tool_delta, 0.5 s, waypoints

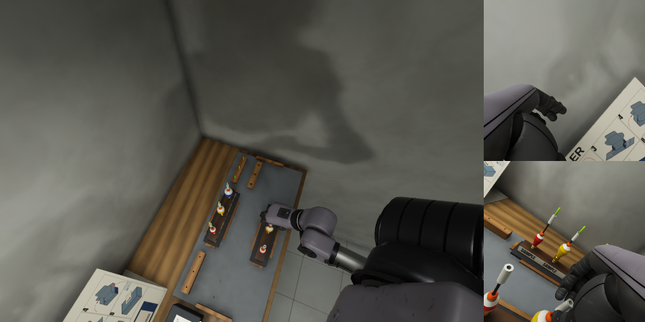R 106 811 197, -8 100 4, -90 -9 44, 13, tips 15 34 123, 22 61 124, 5 64 125, -12 42 59, -28 39 53. L -434 591 -174, 0 100 0, 81 0 -58, 96, tips 15 12 123, 26 -105 124, 5 -106 125, -16 -106 122, -40 -102 103. Base. Head -54 60. Camera 987, 0 87 50, 100 0 0

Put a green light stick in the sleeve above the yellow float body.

R500501490500499500511t500493501i501505501m500503500r500498507l500499507 L500499501t500500500i500500500m500500500 B500500500 E503499
